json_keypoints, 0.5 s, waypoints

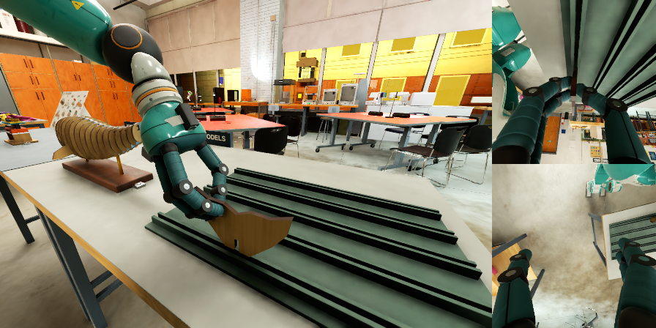R 292 -329 1333, 0 0 -100, 0 100 0, 126, tips 0 -75 146, 12 74 147, -12 74 147. L 311 237 924, 7 -56 -82, 98 17 -3, 0, tips 0 9 145, 12 -8 146, -12 -8 146. Base. Head 41 20. Camera 178 61 1064, 71 62 -34, 66 -75 0
{"right": {"points": [291.0, -328.5, 1452.6, 291.5, -401.7, 1332.7, 291.6, -255.6, 1332.5], "thumb": [0.0, -74.9, 145.6], "index": [11.5, 73.6, 146.7], "middle": [-11.5, 73.6, 146.7]}, "left": {"points": [302.5, 304.6, 1023.2, 321.2, 238.8, 924.1, 301.5, 235.3, 924.7], "thumb": [0.0, 9.2, 144.7], "index": [11.5, -7.7, 146.2], "middle": [-11.5, -7.8, 146.3]}, "base": [0.0, 0.0, 0.000], "head": [0.719, 0.349]}

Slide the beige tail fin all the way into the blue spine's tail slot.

{"right": {"points": [290.9, -328.6, 1452.6, 291.4, -401.8, 1332.7, 291.5, -255.7, 1332.5]}, "left": {"points": [303.1, 304.3, 1096.0, 321.9, 238.3, 997.0, 302.2, 234.9, 997.6], "thumb": [0.0, -14.6, 130.7], "index": [11.5, 11.7, 135.9], "middle": [-11.5, 11.6, 136.9]}, "base": [0.0, 0.1, 0.000], "head": [0.718, 0.349]}
